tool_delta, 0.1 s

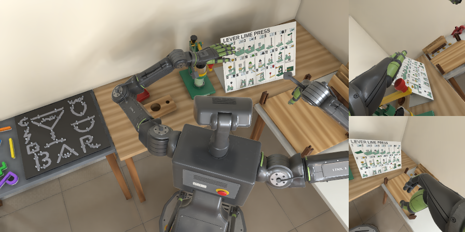R 440 947 713, -20 97 16, 61 -1 79, 30, tips 15 24 124, 24 70 125, 7 69 125, -10 41 66, -22 39 60. L 170 1025 961, 46 86 21, -79 51 -35, 29, tips 55 -104 74, 27 -143 97, 4 -153 102, -18 -145 98, -40 -123 85. Base. Camera 1309, -2 83 56, 100 3 0

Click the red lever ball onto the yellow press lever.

R499500500500500500499t500499500i500500500m500500500r500500500l500500500 L500509459500500500501t502501500i500500500m500500500r500500501l501500500 B500500500
